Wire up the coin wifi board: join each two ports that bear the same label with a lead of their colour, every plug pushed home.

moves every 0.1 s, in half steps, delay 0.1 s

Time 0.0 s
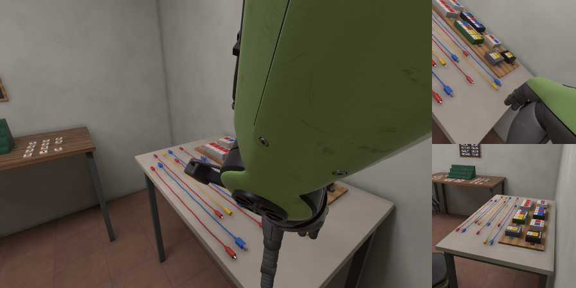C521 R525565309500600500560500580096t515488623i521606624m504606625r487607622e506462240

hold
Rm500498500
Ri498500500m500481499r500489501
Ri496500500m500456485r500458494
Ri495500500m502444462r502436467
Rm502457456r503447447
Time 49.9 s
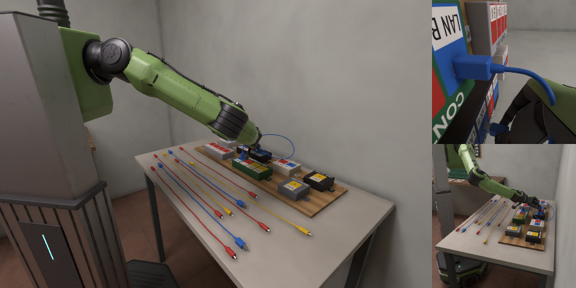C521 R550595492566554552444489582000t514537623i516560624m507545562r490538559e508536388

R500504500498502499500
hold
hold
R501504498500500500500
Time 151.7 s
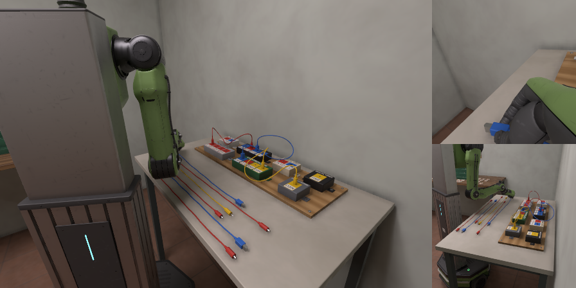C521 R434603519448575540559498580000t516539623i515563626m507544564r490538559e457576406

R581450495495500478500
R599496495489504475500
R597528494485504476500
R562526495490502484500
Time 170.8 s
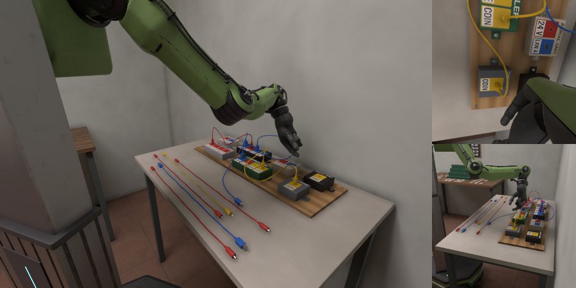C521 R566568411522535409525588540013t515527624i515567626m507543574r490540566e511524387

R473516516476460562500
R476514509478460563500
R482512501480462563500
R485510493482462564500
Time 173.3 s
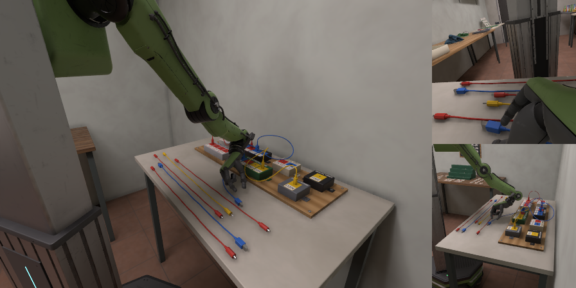C521 R520604413534573440414499449013t515527624i515567626m507543574r490540566e489530412

hold
hold
R495504482495504498500
R490510465489506495500
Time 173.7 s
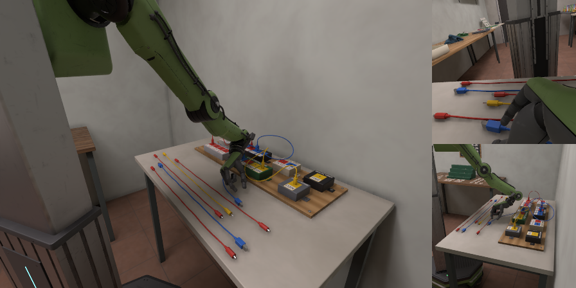C521 R520604413534572440414499450013t515527624i515567626m507543574r490540566e490530412

R487514457489504495500
R487518461
R492520474504492502500
R496522489511486505500
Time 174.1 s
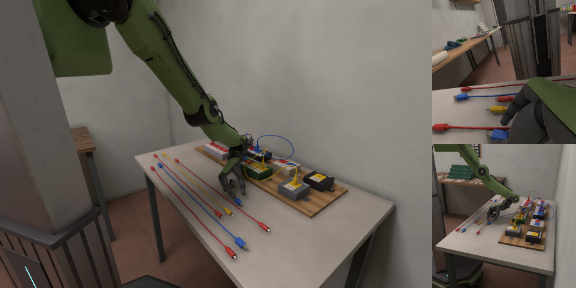C521 R517607404535568435413499451013t515527624i515567626m507543574r490540566e487534405

R497516497511488505500
R498508499507492503500
R502504501
R505502502504496502500
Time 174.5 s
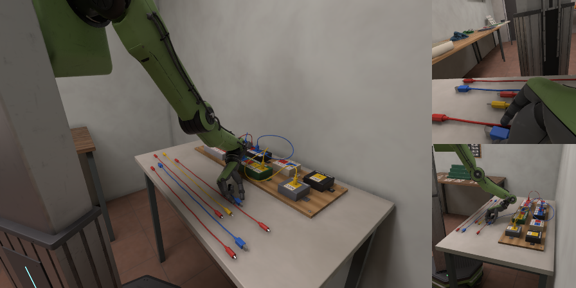C521 R517611404538573443417499444013t515527624i515567626m507543574r490540566e486536401

R508500506504496502500
R506498505504496502500
R507498503504496502500
R505500502
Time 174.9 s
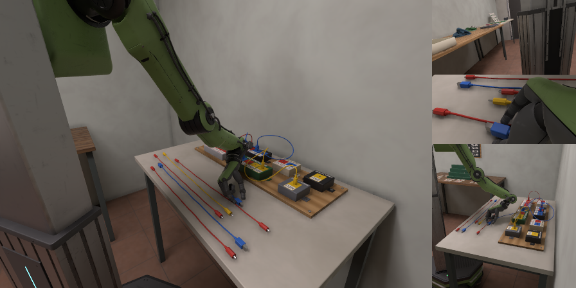C521 R519611405538575446418500442013t515527624i515567626m507543574r490540566e486536400

R502502501502498501500
R496504498
R496506498
R498506499i500499500
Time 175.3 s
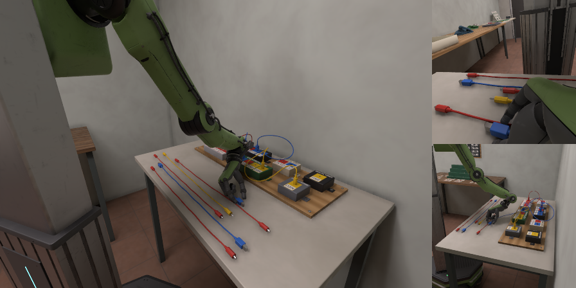C521 R519611405538576447419500441013t515527624i515566626m507543574r490540566e486537400

R500506500
hold
Ri499501500
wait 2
R500508500i499502500
hold
R500508500i498502500
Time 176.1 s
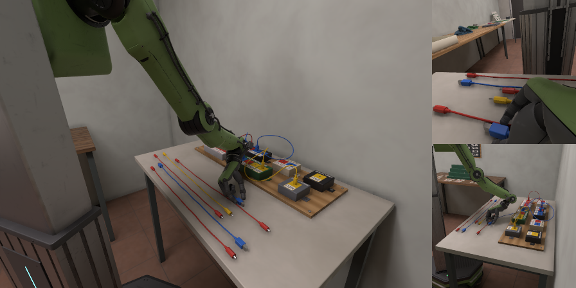C521 R519611405538576447419500442012t516527624i516565625m507544574r490540566e486536401

hold
Rt499500500
hold
Rt499504500i499499501
Rt499505500i499498501
Ri500497501
R502510501502500501500t500505500i500495500
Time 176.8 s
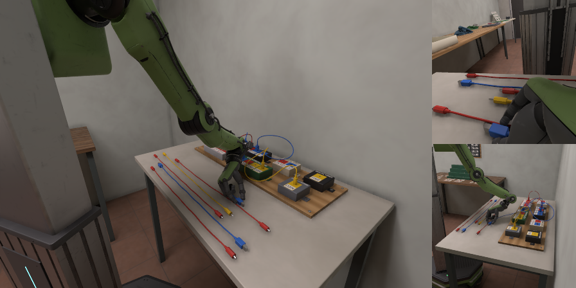C521 R518611405538576447419500442008t515530625i516564626m507544574r490540566e486536400

Rt500505500i500494500
Ri499498500
Ri499499499
Rt501514495i502483494m500500499r500501499
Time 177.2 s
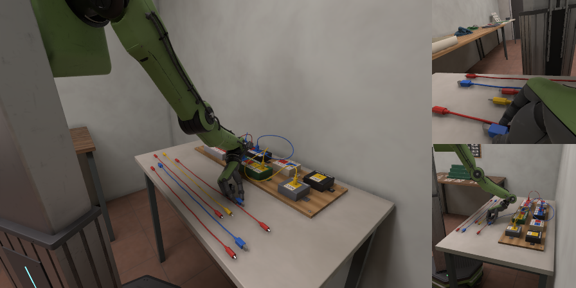C521 R518611405537576446419499442005t516534625i516563626m507544574r490540566e486536401

Rt502527489i504470488m500500497r500500497
Rt504535482i507461480
Rm500500497r500500497
Rm500500497r500500497
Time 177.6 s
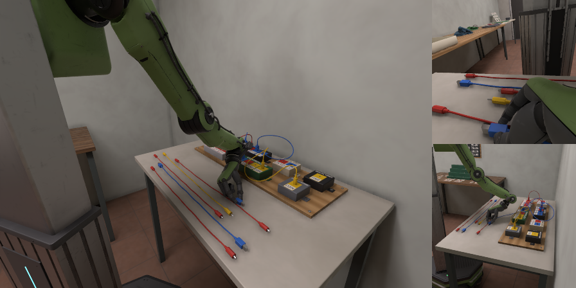C521 R518611405537576446419499442000t515538624i517562626m507544571r490540563e486536401

Rm500500497
Rm500500497r500501497
hold
Rm500500497r500501497
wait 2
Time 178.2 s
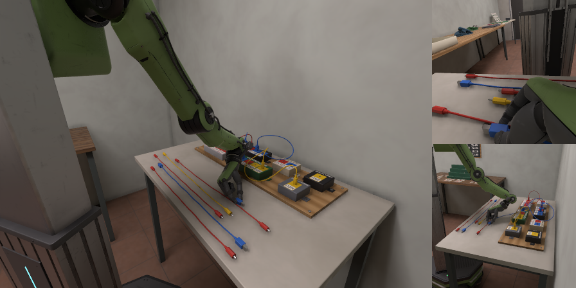C521 R518611405537576446419499442000t515538623i516562626m507544567r490541558e486536401

Rm500500498r500496501
hold
Rr500497501
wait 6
R506500501499502497500
R513490501496506494500
R551470503499510484500
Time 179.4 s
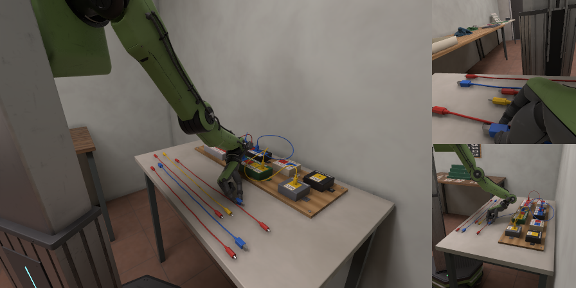C521 R518611405537575446418499442000t515538623i516562626m507544564r490538559e486536401

R589450503504512471500
R608440499507514461500
R600444488508516453500
R558466478510520443500
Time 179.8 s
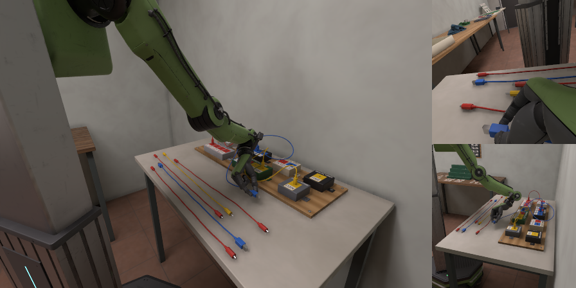C521 R534602405546568443415515449000t515538624i516562626m507544564r490538559e494533400

R507490470513524433500
R469498471518528431500
R456490476525532435500
R469474486528532438500
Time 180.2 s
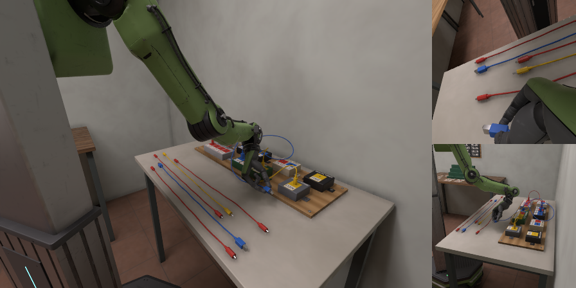C521 R540597400563549440424557467000t515538624i516562626m507544564r490538559e493537385

R493460492532534440500
R509452495536534440500
R513452491540534441500
R507464479541536444500
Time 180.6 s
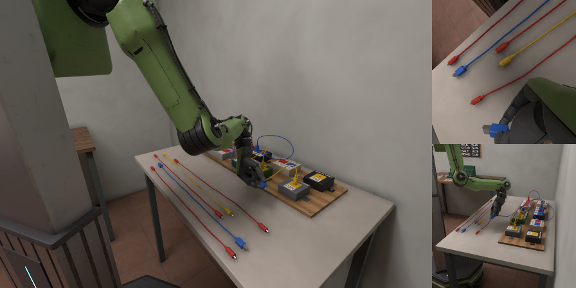C521 R537589397566535434454589500000t515538624i516562626m507544564r490538559e491538368

R496476465544536447500
R487472461546538451500
R485464465546536457500
R489474480529524474500
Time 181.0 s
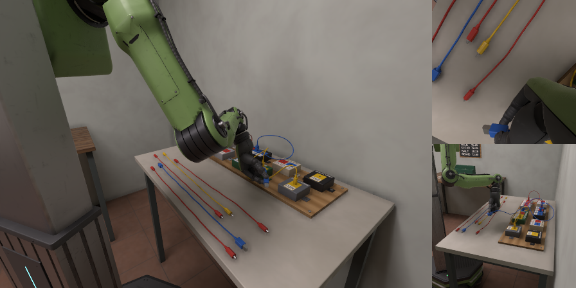C521 R536581390560533427500591541000t515538624i516562626m507544564r490538559e494531346

R494490493
hold
hold
hold
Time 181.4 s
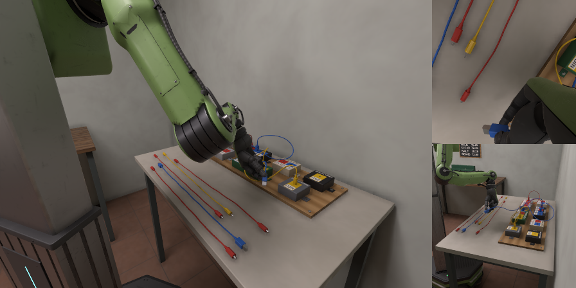C521 R535578389557535426510587549000t515538624i516562626m507544564r490538559e495529344

hold
B501500503
B502500511
B503500521
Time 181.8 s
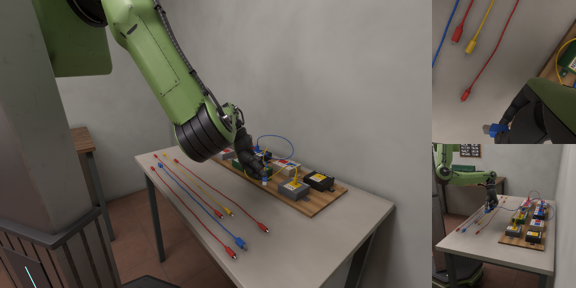C521 R535578389557535426509587549000t515538624i516562626m507544564r490538559e495530345

R501500503 B505500532
B507500541
B509500549
R500500504 B510501557
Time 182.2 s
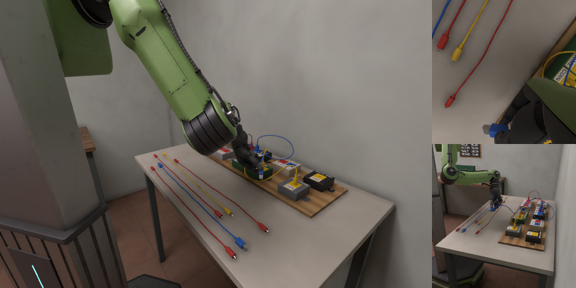C521 R534578401563535431505587549000t515538624i516562626m507544564r490538559e498530354

B511501564
B512501570
B513501574
B514501579
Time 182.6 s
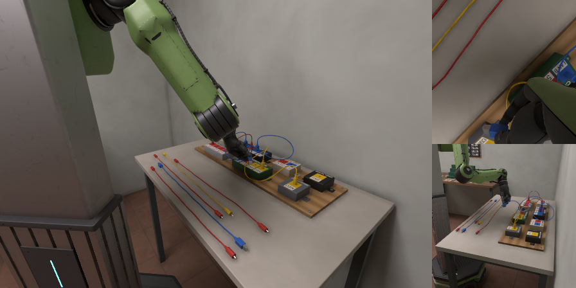C521 R526579433576535446495587549000t515538624i516562626m507544564r490538559e501530382

B514501582
B514501583
B514501583
R498498499 B515501582
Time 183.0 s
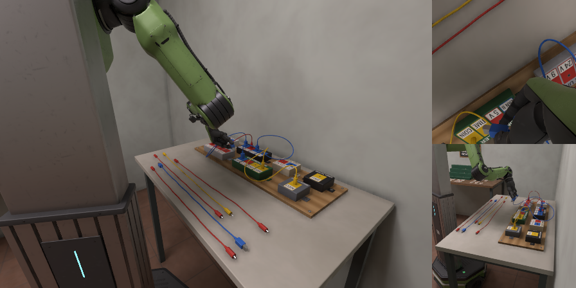C521 R510579465587535465483587547000t515538624i516562626m507544564r490538559e497530410

B514501580
R498500499502498501500 B513501577
B512501572
R501498498500500500500 B512501566
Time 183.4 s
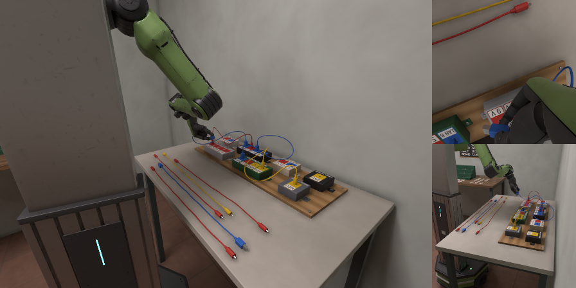C521 R486579492592536487472587542000t515538624i516562626m507544564r490538559e488529435

B511501559
R500500500 B509501551
B507501543
B506501534
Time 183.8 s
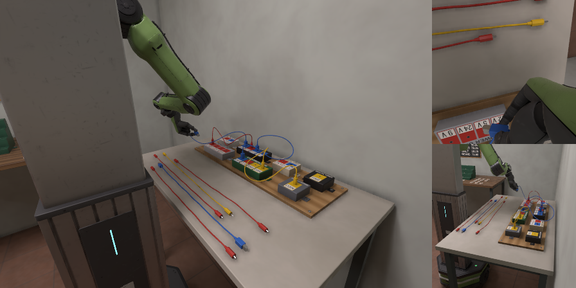C521 R468578507593535501467587537000t515538624i516562626m507544564r490538559e480530448

B504500524
R501500498 B503500514
R502500496
hold
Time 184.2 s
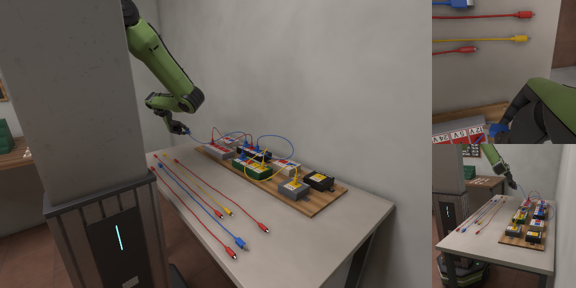C521 R458579513593535508464587534000t515538624i516562626m507544564r490538559e474530455

hold
hold
hold
R499500502
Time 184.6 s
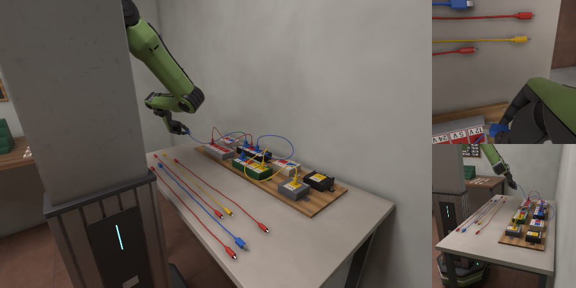C521 R458579513593536509464587534000t515538624i516562626m507544564r490538559e474529455

hold
hold
R523496517511514496500
R547492537523530493500
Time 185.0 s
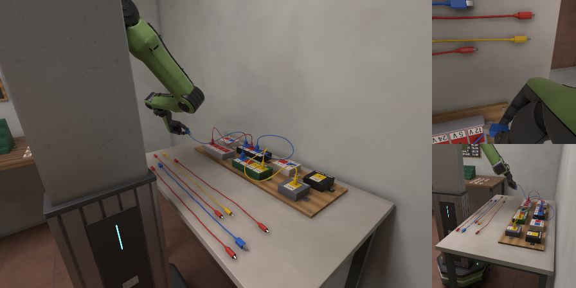C521 R459579513593535508464587535000t515538624i516562626m507544564r490538559e475529456

R567488555536544492500
R578486564543550493500
R589484565548552491500
R598482560548554491500
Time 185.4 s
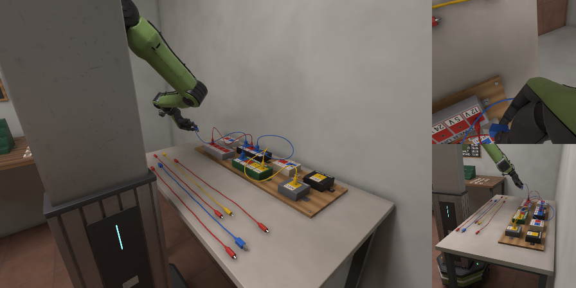C521 R471576522594531489482577561000t515538624i516562626m507544564r490538559e478524463

R606482552549554489500
R614484545549552489500
R615488537549552489500
R613492527551552490500
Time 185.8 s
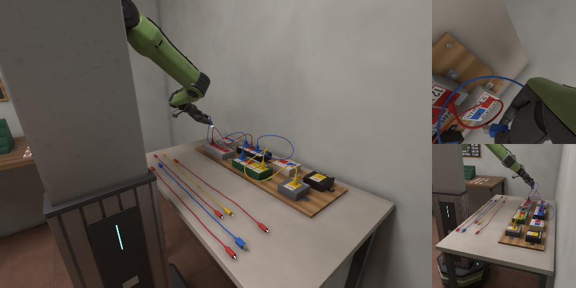C521 R493573533587533464517550585000t515538624i516562626m507544564r490538559e481516472

R603504516551552495500
R587518507552552497500
R565538501551550503500
R545556498551548508500
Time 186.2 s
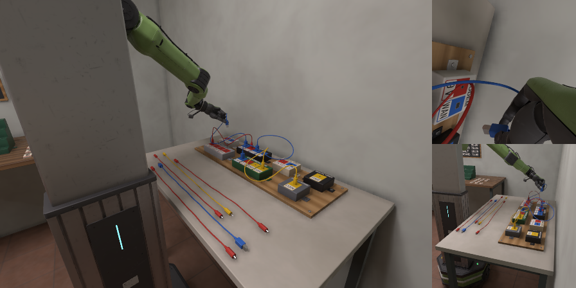C521 R514575537571546446552517584000t515538624i516562626m507544564r490538559e480513478

R524566496550544512500
R509564495543536511500
R502540496527522508500
R498516499
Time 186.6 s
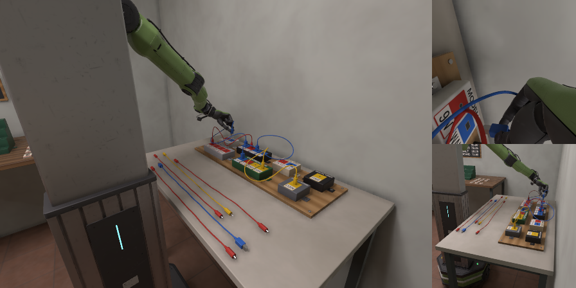C521 R520589536547571448578495563000t515538624i516562626m507544564r490538559e472517482

hold
hold
hold
hold
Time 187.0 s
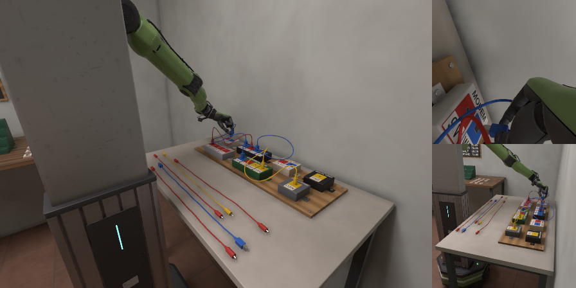C521 R519590536546573449579494562000t515538624i516562626m507544564r490538559e472517482

hold
hold
R502502501502506501500
R501504503503508503500
R499512502503500503500
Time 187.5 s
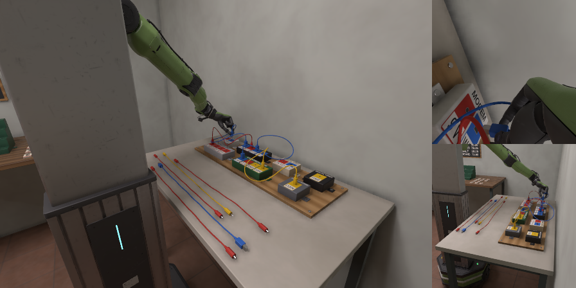C521 R520591536543574448580494559000t515538624i516562626m507544564r490538559e470517483

R498516499501490503500
R500514496502490501500
hold
R502502496500500500500
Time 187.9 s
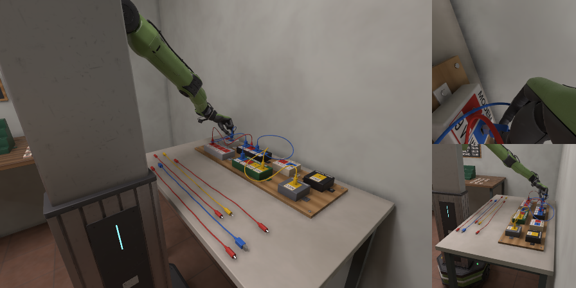C521 R520593536545575451577494563000t515538624i516562626m507544564r490538559e471518482

R503502497
R503502497500502500500
R502500496500502500500
R501500498
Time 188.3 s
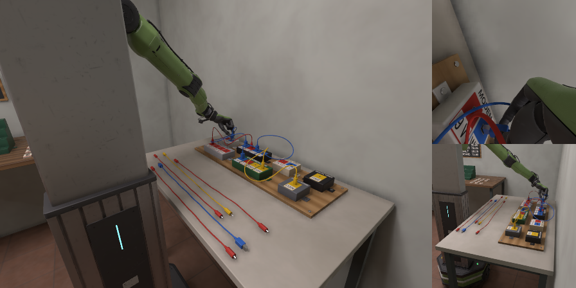C521 R520593536545574450578495562000t515538624i516562626m507544564r490538559e471518482

R499502497500498500500
R498504499500494500500
R497506501500494500500
R497504501499496502500
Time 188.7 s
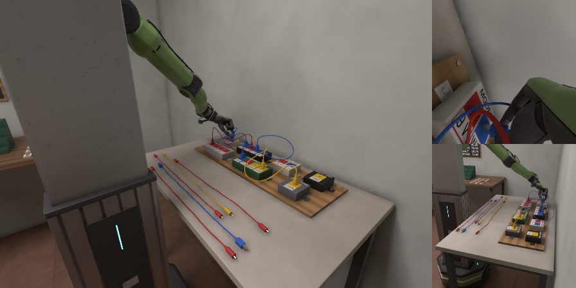C521 R520594536546574451576495564000t515538624i516562626m507544564r490538559e472518481

hold
hold
R498506499502496501500
R496512498501492503500
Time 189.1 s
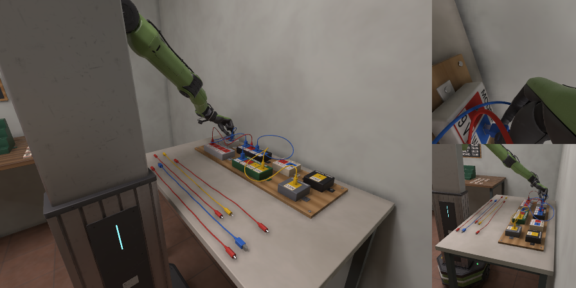C521 R520594536546575452576495565000t515538623i515562626m507544564r490538559e472518481

R495516496501492503500
R495518496500492504500
hold
hold
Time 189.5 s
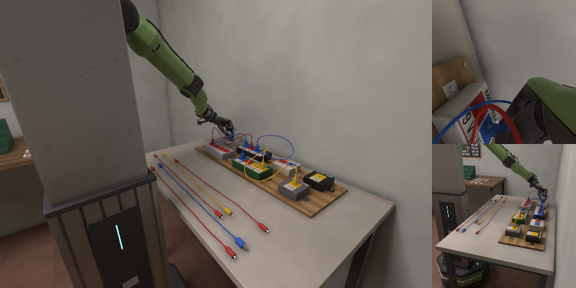C521 R520595536548575455572495569000t514539623i515563626m507544564r490538559e473519479

hold
R499504497500500500500t504524489i506470487
R500498500t501509497i502489497
R500498500500498500500t500499500i500501500
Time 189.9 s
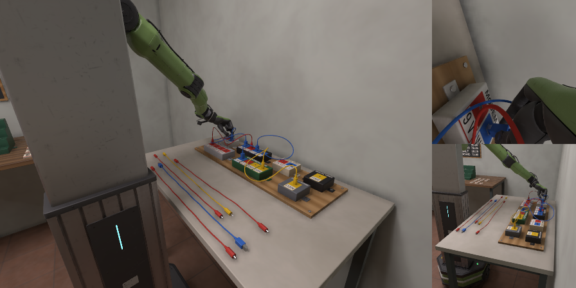C521 R520595536548575455572495569000t515538623i515563626m507544564r490538559e474519478

R500498500500500500500t500498500i500502500
R504490502498506499500t500497500i500503500
R509484504494512499500t500496500i500503500
R511480505492514499500t500492500i500504499m500499503r500501504
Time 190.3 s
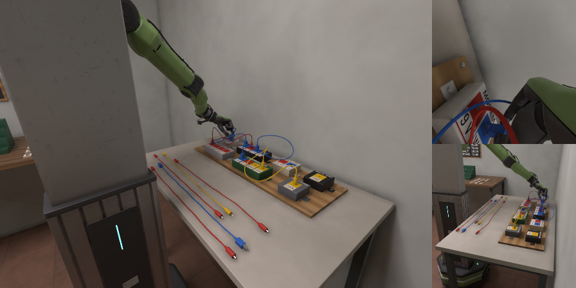C521 R520594536548574453574495567005t515535624i515566626m507544564r490538559e473519479

R507480503491514500500t500491500i500501499m500500507
R504486502i500499499m500499507r500502506
Rt500497501m500500503
Rt500501501m499500502r500501503
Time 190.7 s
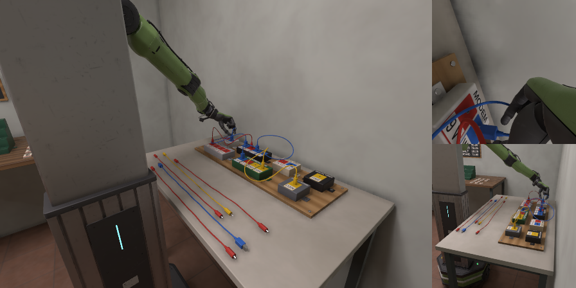C521 R521591537544572446579498562014t515526624i515568625m507543571r490539564e469517485

R501498498i500499500m499500502r500501502
Rt500504500i500496500m499501504
R503502497t500506500i500495500m500501503
R506504496i500495500
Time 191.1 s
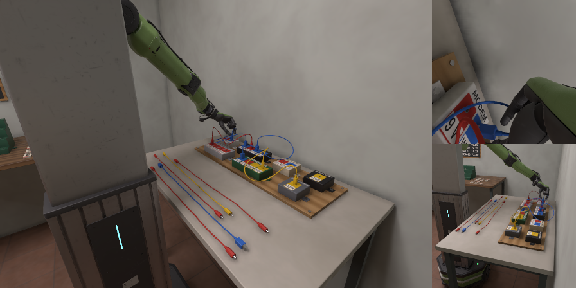C521 R522591536544572446579498562010t515529625i515565625m506543574r490540566e469517485

Rt500505500i500495500
Rt500505500i500495500
Rt500500499i500495500
Ri501495500
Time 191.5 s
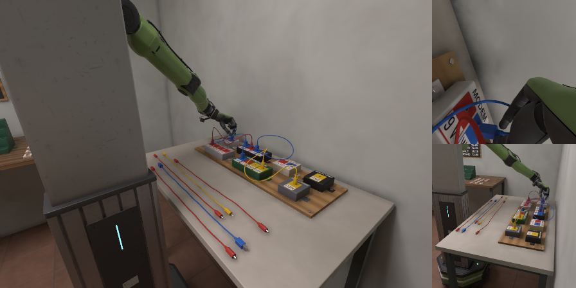C521 R522591536544572446579498562003t514534625i516559626m506544574r490540566e469517485

Rt501498500i501494500
Ri501494500
Rt501502500i501497499
Rt501507498i501493497m500500498r500500498
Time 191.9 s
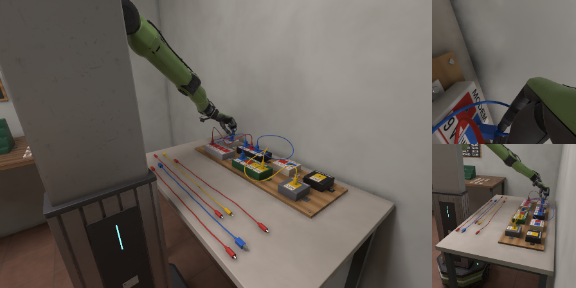C521 R522591536544572446579498562003t515531625i516555626m506544574r490540566e469517485

R496500500m500500497r500500497
R496502500500498500500t501509498i501492498
R494506499t500509498i501493498m500500497r500500497
R494508499499496502500t501509498i502491497m500500497r500500497
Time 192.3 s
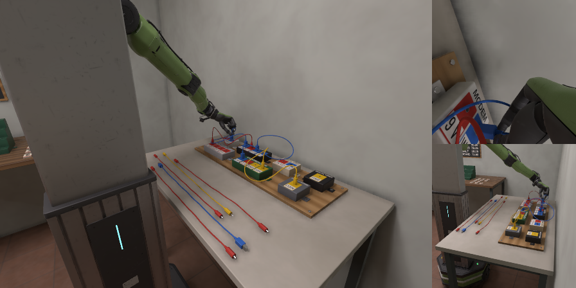C521 R522591536545572447578498562000t515535624i516553626m506544571r490540563e470517484

R495512498499496502500t501510497i502489496m500500497
R495516496499496502500t501511497i502488496m500500497r500500497
R495518496501496503500t501512496i502487495m500500497
R497520497t502513496i503485494m500500497r500501497
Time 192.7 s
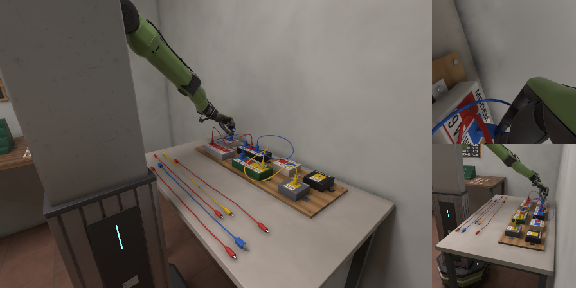C521 R521592536546572448576498565000t515537624i516553626m506544567r490540560e470517483

R498520495t502514495i503483493m500500497
Rt502515495i503483493
Rt502516494i503482492m500501498r500501499
hold
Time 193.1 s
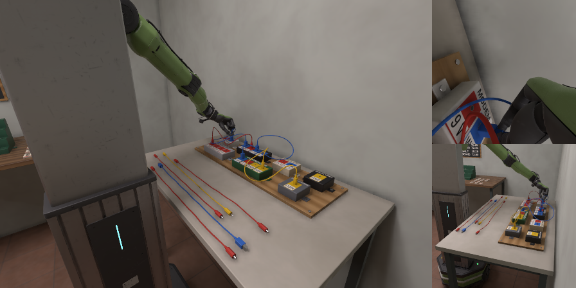C521 R521593536546573449576498565000t515537624i516553626m506544564r490541558e470518483

R497510497t502515495r500501499
R498504499t501509497i501489495m500500502r500500501
R499498502498502499500t499498499i498501498m500499507r500499505
R498494504t499491501i497512500m500499509r500498508
